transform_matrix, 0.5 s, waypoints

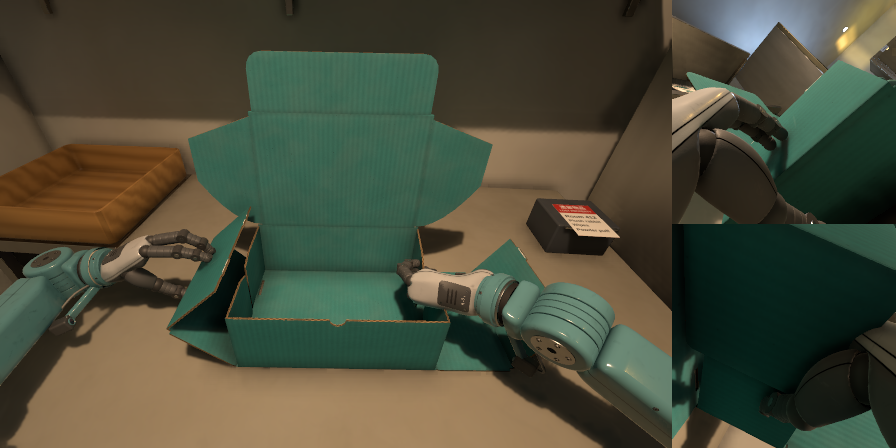R 567 -140 79, 91 -1 -40, 3 100 3, 0, tips 17 39 125, 21 52 126, 5 53 124. L 550 227 86, 5 -88 -47, -3 47 -88, 83, tips 15 2 124, 21 -96 126, 4 -96 125. Base. Head 0 36. Camera 182 1 450, 81 0 -58, 0 -100 0
right matrix: -0.403 0.026 0.915 0.567 0.042 0.999 -0.010 -0.140 -0.914 0.035 -0.404 0.079; gripper: 0.000; thumb: 0.017 0.039 0.125; index: 0.021 0.052 0.126; middle: 0.005 0.053 0.124
left matrix: -0.998 -0.029 0.048 0.550 -0.056 0.470 -0.881 0.227 0.003 -0.882 -0.471 0.086; gripper: 0.083; thumb: 0.015 0.002 0.124; index: 0.021 -0.096 0.126; middle: 0.004 -0.096 0.125
base: 0.000 0.000 0.000
head: -0.001 0.622

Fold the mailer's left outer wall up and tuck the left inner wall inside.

right matrix: -0.363 0.013 0.932 0.568 0.037 0.999 0.001 -0.142 -0.931 0.035 -0.363 0.069; thumb: 0.016 0.054 0.120; index: 0.020 0.043 0.122; middle: 0.005 0.051 0.123
left matrix: -0.998 -0.037 0.053 0.549 -0.064 0.537 -0.841 0.159 0.002 -0.843 -0.539 0.115; index: 0.021 -0.095 0.125
head: -0.001 0.624
